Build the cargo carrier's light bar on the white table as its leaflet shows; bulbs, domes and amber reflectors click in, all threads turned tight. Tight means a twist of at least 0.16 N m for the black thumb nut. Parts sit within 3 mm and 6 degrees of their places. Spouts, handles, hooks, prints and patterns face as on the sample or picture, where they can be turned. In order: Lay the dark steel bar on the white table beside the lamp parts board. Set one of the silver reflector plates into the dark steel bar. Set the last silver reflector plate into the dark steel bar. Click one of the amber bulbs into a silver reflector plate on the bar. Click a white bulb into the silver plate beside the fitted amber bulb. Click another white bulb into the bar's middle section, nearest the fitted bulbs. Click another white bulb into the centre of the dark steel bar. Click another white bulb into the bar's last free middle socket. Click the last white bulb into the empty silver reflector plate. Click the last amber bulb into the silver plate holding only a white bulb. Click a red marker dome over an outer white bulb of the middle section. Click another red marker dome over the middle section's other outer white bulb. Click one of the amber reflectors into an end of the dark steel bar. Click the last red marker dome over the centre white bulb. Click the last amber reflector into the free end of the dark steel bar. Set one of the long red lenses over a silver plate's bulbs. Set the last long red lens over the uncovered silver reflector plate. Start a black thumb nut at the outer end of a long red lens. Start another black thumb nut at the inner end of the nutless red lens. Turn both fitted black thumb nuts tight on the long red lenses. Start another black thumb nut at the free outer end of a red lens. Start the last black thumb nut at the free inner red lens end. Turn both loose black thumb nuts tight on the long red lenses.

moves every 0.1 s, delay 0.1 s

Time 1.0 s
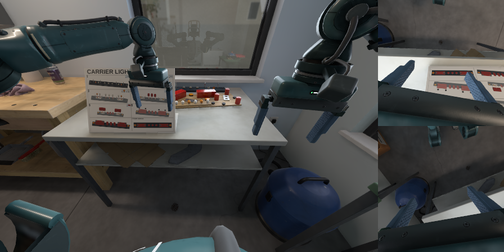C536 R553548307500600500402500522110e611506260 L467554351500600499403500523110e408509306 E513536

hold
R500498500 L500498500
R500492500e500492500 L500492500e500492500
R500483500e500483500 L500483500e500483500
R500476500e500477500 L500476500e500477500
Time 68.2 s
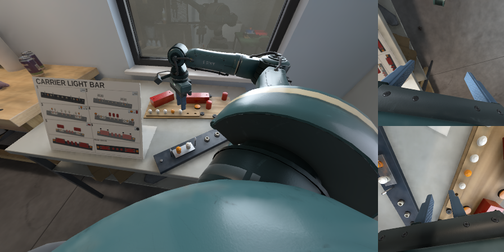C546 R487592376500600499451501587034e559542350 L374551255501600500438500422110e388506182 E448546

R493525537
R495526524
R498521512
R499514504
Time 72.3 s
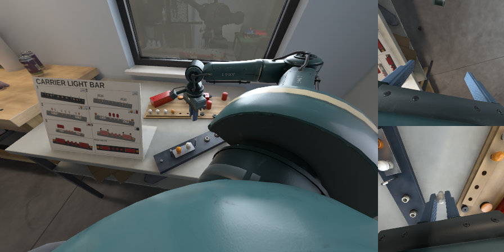C546 R508600354499600501451498587019e581536336 L374551255501600500438500422110e388506182 E448546

R527503460e526491473
R524505465
R517509476
R509510488
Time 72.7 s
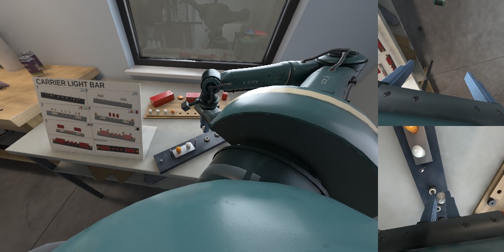C546 R517601340499600501451498587019e591532326 L374551255501600500438500422110e388506182 E448546

R503507496
hold
hold
hold
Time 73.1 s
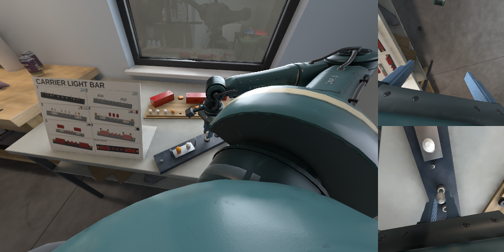C546 R518604338499600501451499587019e591531325 L374551255501600500438500422110e388506182 E448546

hold
hold
R499501501
hold
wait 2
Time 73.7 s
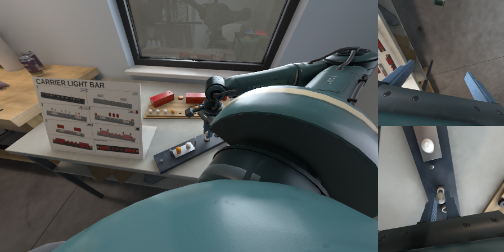C546 R518604339499600501451499587019e591532326 L374551255501600500438500422110e388506182 E448546

R500502500
R500505500
R500507500
R500507500
hold
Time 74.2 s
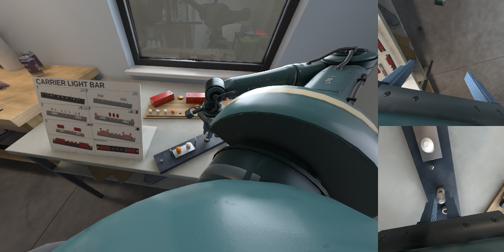C546 R518606338499600501451499587019e590532326 L374551255501600500438500422110e388506182 E448546

hold
hold
R500508500
R500515500
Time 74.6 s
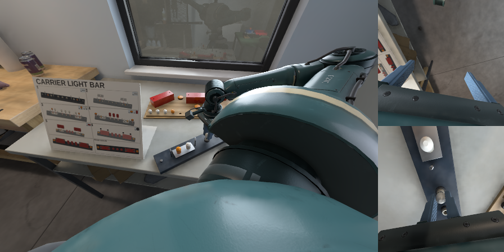C546 R518608339499600501451499587019e590532327 L374551255501600500438500422110e388506182 E448546

R500516500
R500518500
hold
R500517500
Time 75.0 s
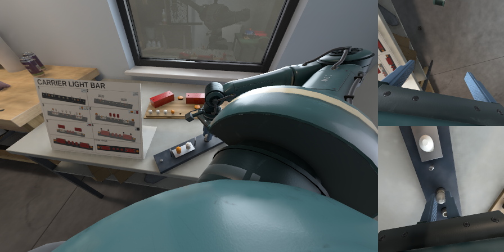C546 R518609339499600502451498587019e589532328 L374551255501600500438500422110e388506183 E448546

R500511501
R500504501
R500501501
R499499500
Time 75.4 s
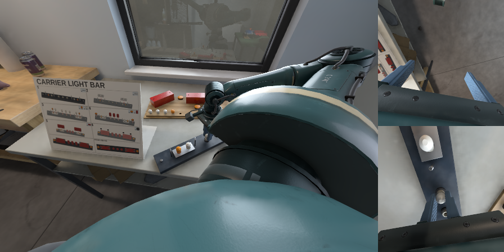C546 R518608339499600501451499587019e590531327 L374551255501600500438500422110e388506182 E448546

hold
hold
hold
hold
R500499501499500500512
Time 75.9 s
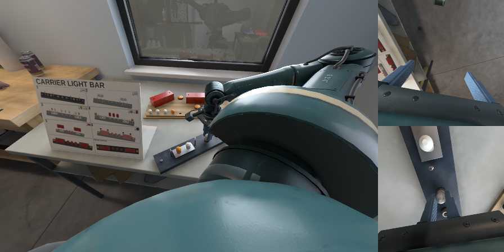C546 R518608338499600501451499587019e590531327 L373551255501600500438500422110e388506182 E448546

hold
R500499500
hold
R500495500
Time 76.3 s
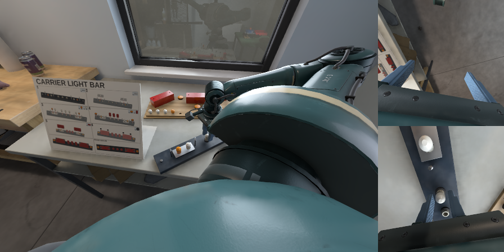C546 R518608339499600500451499587031e590531327 L374551255501600500438500422110e388506182 E448546

R500487500
R499478502
R498469506500501500500e503504496
R493472516
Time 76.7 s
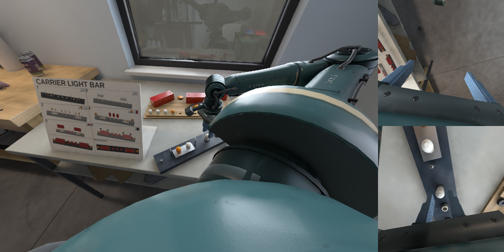C546 R518599340499600500452499588031e591531325 L373551255501600500438500422110e388506182 E448546

R487486530500501500500
R481497541
R476501545500502500500
R471501544
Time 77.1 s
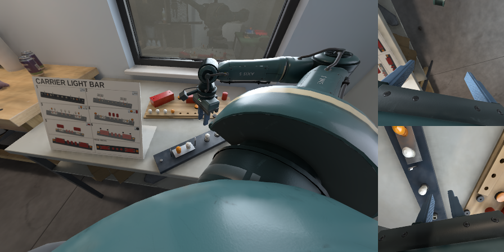C546 R510595354499600500453500588031e583535334 L374551255501600500438500422110e388506182 E448546

R467501542500502500500
R464501540
R461501537501502500500
R457501533501502500500e454510524
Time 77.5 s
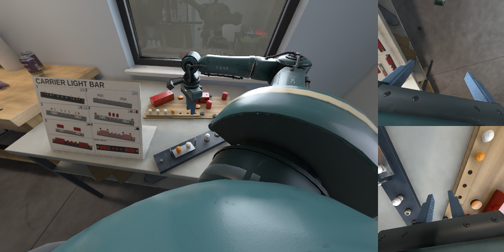C546 R496595371499600499455500590031e567541346 L374551255501600500438500422110e388506182 E448546

R454500529e451507521
R451500526501501500500
R450501522501502500500
R454503517501502500500
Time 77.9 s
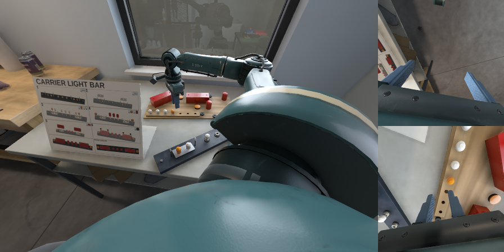C546 R476595382499600499458501591031e546545353 L374551255501600500438500422110e388506182 E448546

R464509512
R477514507
R489516503
R497513501
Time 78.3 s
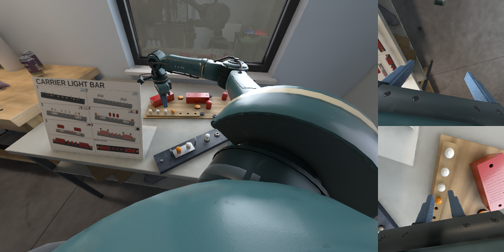C546 R465601385499600499458500591031e534547355 L374551255501600500438500422110e388506182 E448546

hold
hold
hold
hold
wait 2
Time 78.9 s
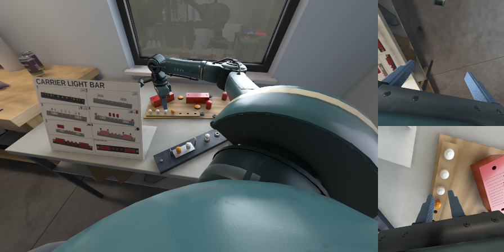C546 R465602385499600499458500591031e534548355 L374551255501600500438500422110e388506182 E448546

hold
R500506499500501500500
R500513499
R500519500
R500520500
R500516500
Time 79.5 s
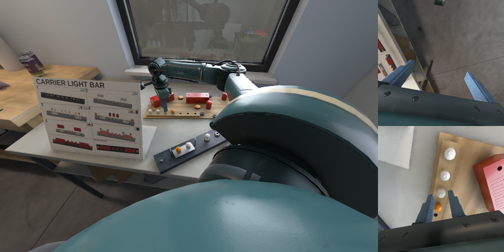C546 R465608385499600499459500591031e534550354 L374551255501600500438500422110e388506182 E448546

R500510500
R500505500
hold
hold
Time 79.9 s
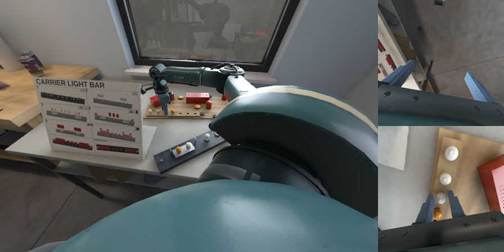C546 R465611385499600499459500591031e534551354 L374551255501600500438500422110e388506182 E448546

R500499500500500500482
hold
hold
hold
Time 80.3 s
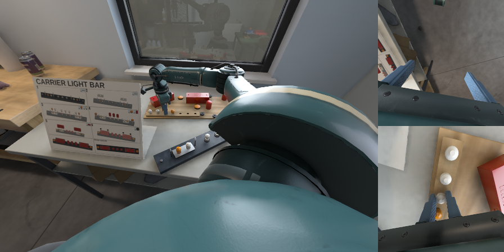C546 R465611385499600499459500591019e534551354 L374551255501600500438500422110e388506182 E448546

hold
R501500500500500500492
hold
hold
R500492500
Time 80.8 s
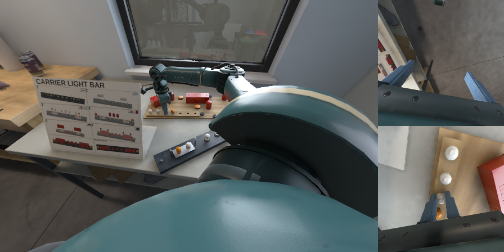C546 R465611385499600499459500591019e534551354 L374551255501600500438500422110e388506182 E448546

R501482500
R504469499
R510463497
R521467493500499500500
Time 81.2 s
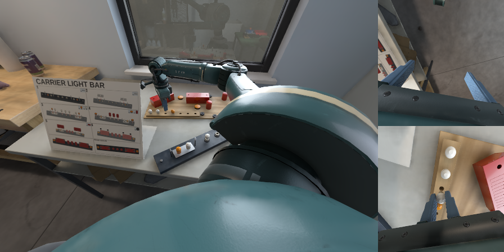C546 R467600384499600500459500591019e536547355 L374551255501600500438500422110e388506182 E448546

R532478489
R542490484499498500500
R548497480
R551500476499498500500
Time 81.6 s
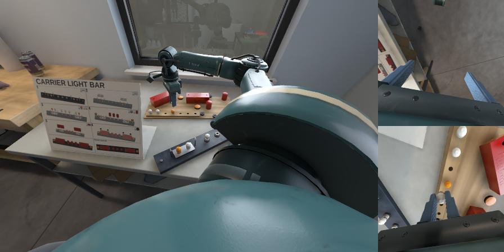C546 R486594377499600500457500590019e554544351 L374551255501600500438500422110e388506182 E448546

R550501474
R549501472500498500500
R548500471
R547499469499498499500
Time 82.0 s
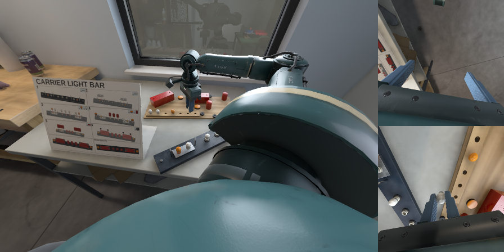C546 R504594367499600501455499589019e575538341 L374551255501600500438500422110e388506182 E448546

R546500467e542485464
R544501465499499500500e540487459
R541503465500499500500e537486456
R535510468500498500500e527487461
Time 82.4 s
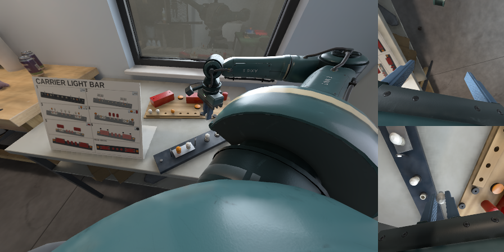C546 R524595351499600501453499588019e592531324 L373551255501600500438500422110e388506182 E448546

R528518474e520489468
R517521484
R508518493
R502511498
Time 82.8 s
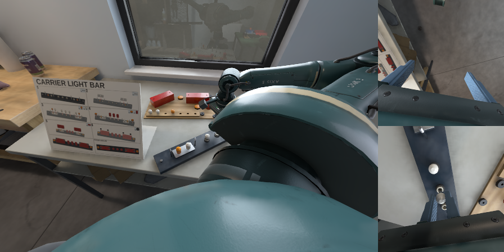C546 R530602345499600500452499588019e597528315 L373551255501600500438500422110e388506182 E448546

hold
hold
hold
R500502501
R499505501
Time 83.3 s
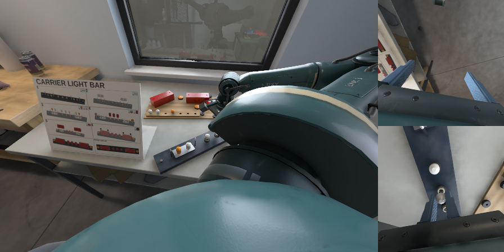C546 R530604345499600500452499588019e597528316 L374551255501600500438500422110e388506182 E448546

R500507500
R500507500
R500505500
hold
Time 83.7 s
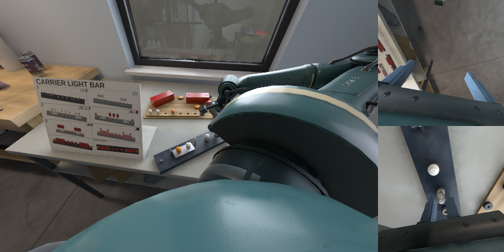C546 R530606345499600500452500588019e596528317 L374551255501600500438500422110e388506182 E448546

R500500500
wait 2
R500507500
R500515500
R500516500
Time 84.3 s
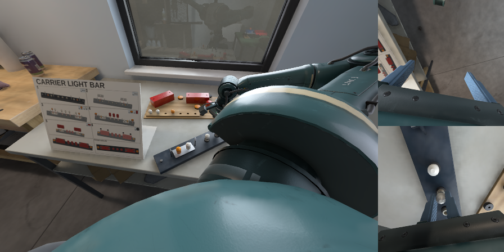C546 R530608346500600500452499588019e596528318 L374551255501600500438500422110e388506182 E448546

R500517500
R500518500
R500516500
R500510500
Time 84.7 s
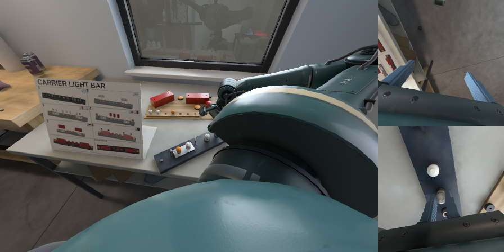C546 R530608346499600501452499588019e596528318 L374552255501600500438500422110e388506183 E448546

R500504500
R500500500
R500498500
hold
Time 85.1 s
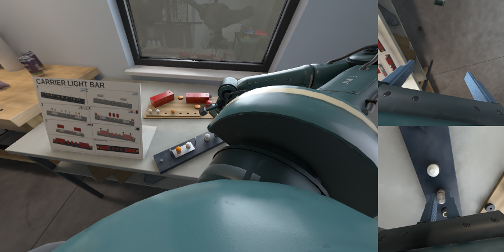C546 R530608345499600501452499588019e596528317 L374551255501600500438500422110e388506182 E448546

hold
hold
hold
R500500500500500500500
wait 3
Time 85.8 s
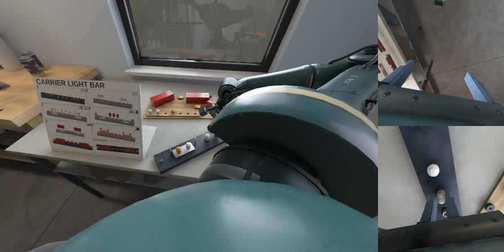C546 R530608345499600501452499588019e596528317 L374551255501600500438500422110e388506182 E448546

R500500500500500500512
hold
hold
hold
R500497500
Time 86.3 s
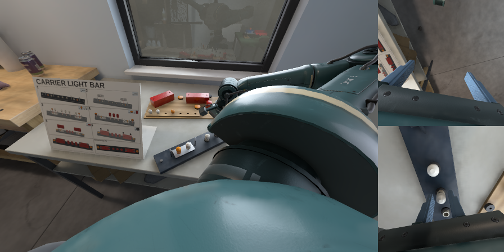C546 R530608345499600501452499588031e596528317 L374551255501600500438500422110e388506182 E448546

R500488500499500500500
R498478501
R495469504500501500500
R489471510500503500503
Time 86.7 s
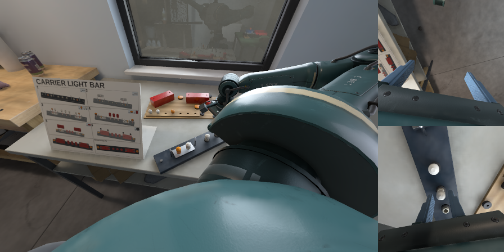C546 R530602346499600500452499588031e597528316 L374551255501600500438500422110e388506182 E448546

R477483519500505500500
R465496527499507500500
R459501531499508499500
R456501531500508499500
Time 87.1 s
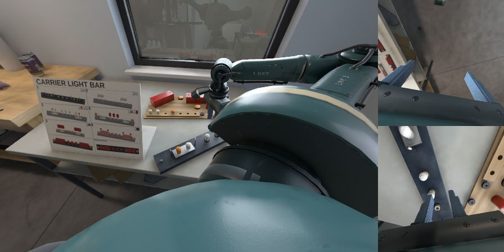C546 R517595356499600499461501592034e587532330 L374551255501600500438500422110e388506182 E448546

R455500530501508500500
R454501529501509500500
R454501527501509500500
R453500526501508500500
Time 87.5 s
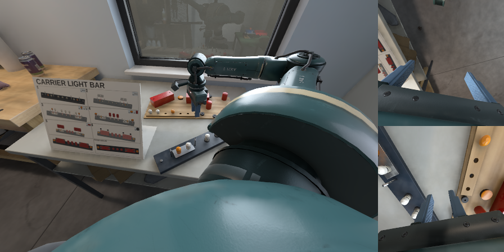C546 R498595368500600499473501596034e569540344 L374551255501600500438500422110e388506182 E448546

R452500525501508501500e454512522
R451500523500509501500e451508519
R450500521500509500500
R450500520501508500500
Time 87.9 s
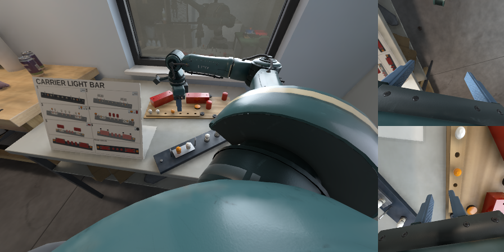C546 R480595376499600499483501599034e548545353 L374551255501600500438500422110e388506182 E448546

R450501518501508500500
R453502516501508501500
R461508513501506500500
R473513509501504500500
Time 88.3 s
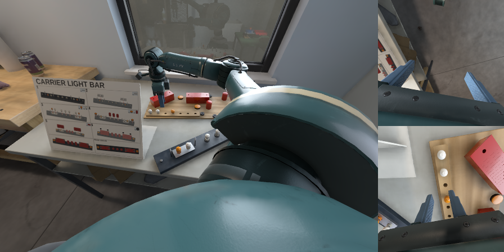C546 R460596383499600499495501600034e528547355 L374551255501600500438500422110e388506182 E448546

R486516505
R496514502
R500508501
hold
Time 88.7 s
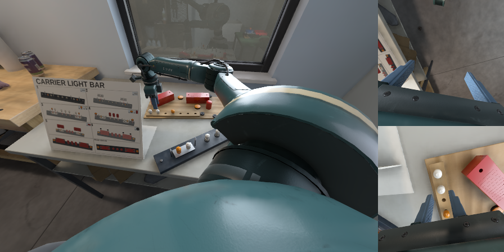C546 R454601385499600499497501600034e523549354 L374551255501600500438500422110e388506182 E448546

R500500500
hold
R500502500
R500508500
R500515500
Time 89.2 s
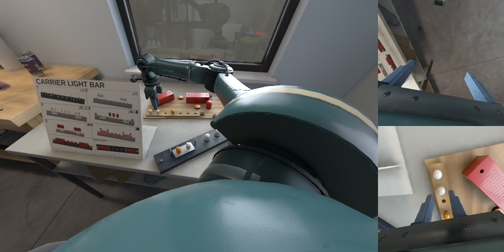C546 R454603385499600499497501600034e523549354 L374551255501600500438500422110e388506182 E448546

R500519500
R500518500
R500514500
R500509500
